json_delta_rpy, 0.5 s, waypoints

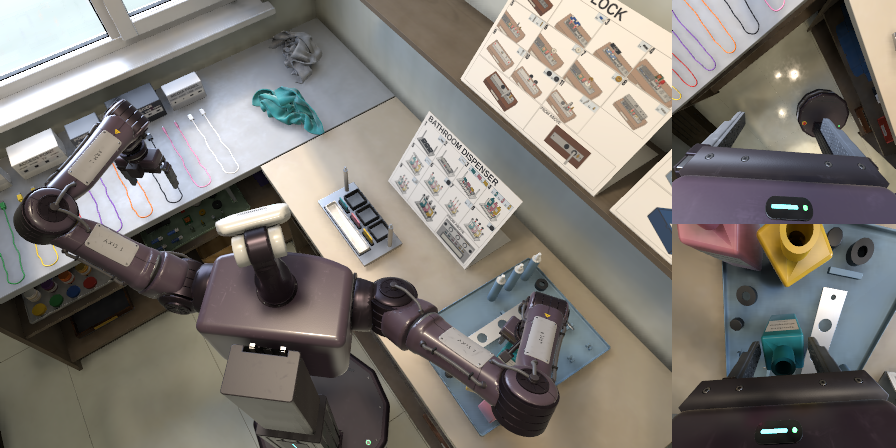R 123 -562 887, 0 0 -100, 61 79 0, 68. L 398 442 1153, 0 0 -100, 0 -100 0, 110. Base. Camera -301 -217 2190, 50 12 -86, 13 -99 -6

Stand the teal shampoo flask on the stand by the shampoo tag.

{"right": {"position": {"x": 0.0, "y": 0.9, "z": 0.2}, "rotation": {"roll": 0.2, "pitch": -0.4, "yaw": -0.1}, "grip": 0.12}, "left": {"position": {"x": -0.1, "y": 0.0, "z": 0.1}}}
